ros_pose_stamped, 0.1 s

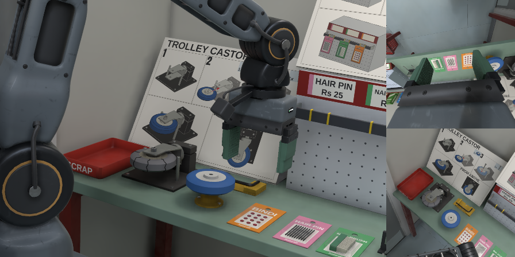R 384 -186 1012, 0 0 -100, -3 100 0, 85. Camera -504 -614 1342, 81 51 -28, 54 -84 6
pose: {position: {x: 0.3840, y: -0.1858, z: 1.0119}, orientation: {x: 0.014, y: -1.000, z: 0.001, w: 0.000}}
gripper: {position: 0.0847}

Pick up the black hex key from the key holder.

pose: {position: {x: 0.4102, y: -0.1590, z: 1.0078}, orientation: {x: 0.097, y: -0.995, z: 0.001, w: 0.000}}
gripper: {position: 0.0447}
